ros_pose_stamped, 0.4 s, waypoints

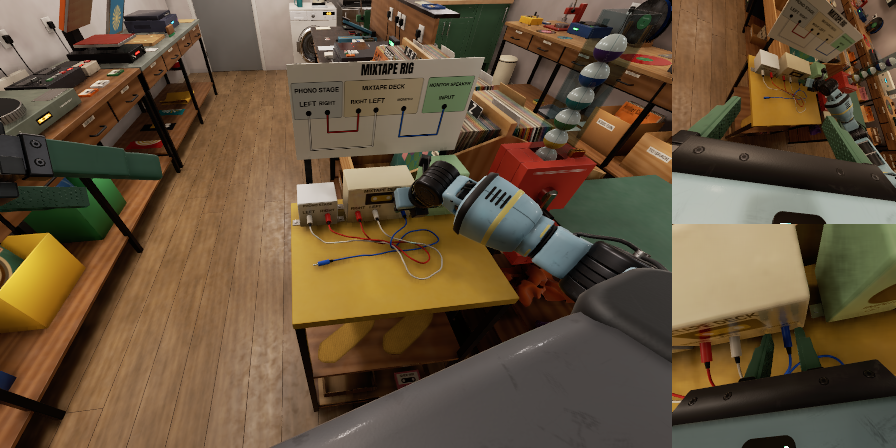R 620 -415 886, 56 -13 -82, -22 -97 0, 30. L 409 97 1249, 53 -63 -56, -48 -77 42, 110. Base. Camera 139 -29 1403, 66 -25 -70, -35 -94 0
right_pose: {position: {x: 0.6203, y: -0.4147, z: 0.8859}, orientation: {x: 0.948, y: -0.108, z: 0.299, w: 0.033}}
right_gripper: {position: 0.0296}
left_pose: {position: {x: 0.4086, y: 0.0971, z: 1.2486}, orientation: {x: 0.871, y: -0.153, z: 0.357, w: 0.302}}
left_gripper: {position: 0.1100}
base: {forward: 0.0000, left: 0.0000, turn_left: 0.000}

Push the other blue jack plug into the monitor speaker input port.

right_pose: {position: {x: 0.6042, y: -0.3753, z: 0.9084}, orientation: {x: 0.951, y: 0.083, z: 0.296, w: -0.028}}
left_pose: {position: {x: 0.4082, y: 0.0971, z: 1.2487}, orientation: {x: 0.871, y: -0.153, z: 0.357, w: 0.302}}
base: {forward: 0.0001, left: 0.0000, turn_left: 0.000}
